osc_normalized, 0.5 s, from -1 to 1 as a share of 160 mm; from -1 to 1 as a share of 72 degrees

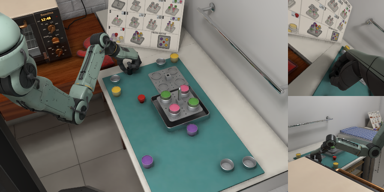R 406 529 838, 0 0 -100, 95 31 0, 18, tips 20 37 148, 31 74 150, 8 76 149, -13 48 76. Camera 385 -657 1866, 5 69 -72, 99 -13 -6

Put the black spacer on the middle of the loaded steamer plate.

[0.084, -0.119, 0.201, 0.000, 0.000, 0.000, 0.93, 0.001, 0.000, 0.002, 0.000, -0.010, 0.001, 0.000, 0.000, 0.000, 0.000, 0.007, -0.030]
